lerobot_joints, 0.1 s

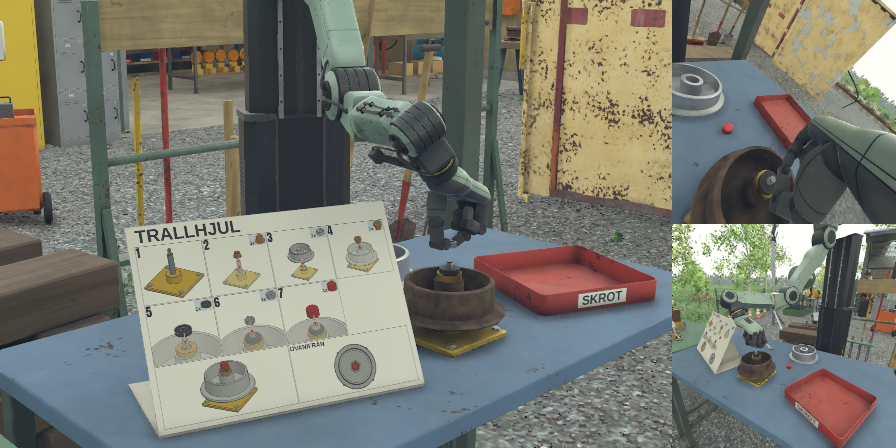R joints 0 33 62 36 -111 -111, 594 107 161, -1 2 -100, -49 87 3, 6, tips 23 38 128, 24 71 131, 8 54 76, -14 52 67. Torso joints 827. Base. Camera 2029 -529 614, -93 27 -25, 28 96 0
{"j1.pos": -0.3, "j2.pos": 32.6, "j3.pos": 61.6, "j4.pos": 35.8, "j5.pos": -111.1, "j6.pos": -110.9, "grip.pos": 5, "thumb_x.pos": 22.9, "thumb_y.pos": 37.5, "thumb_z.pos": 128.2, "index_x.pos": 24.1, "index_y.pos": 71.3, "index_z.pos": 130.6, "middle_x.pos": 7.8, "middle_y.pos": 53.6, "middle_z.pos": 75.9, "ring_x.pos": -14.2, "ring_y.pos": 52.2, "ring_z.pos": 67.2, "t1.pos": 827.4, "forward.pos": 0.0, "left.pos": 0.0, "turn_left.pos": 0.0}

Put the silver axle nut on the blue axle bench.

{"j1.pos": 0.1, "j2.pos": 28.8, "j3.pos": 70.0, "j4.pos": 39.5, "j5.pos": -104.6, "j6.pos": -93.9, "grip.pos": 0, "thumb_x.pos": 23.9, "thumb_y.pos": 44.5, "thumb_z.pos": 125.2, "index_x.pos": 25.6, "index_y.pos": 63.8, "index_z.pos": 127.1, "middle_x.pos": 7.8, "middle_y.pos": 52.8, "middle_z.pos": 76.5, "ring_x.pos": -13.8, "ring_y.pos": 51.4, "ring_z.pos": 67.5, "t1.pos": 827.4, "forward.pos": 0.0, "left.pos": 0.0, "turn_left.pos": 0.0}
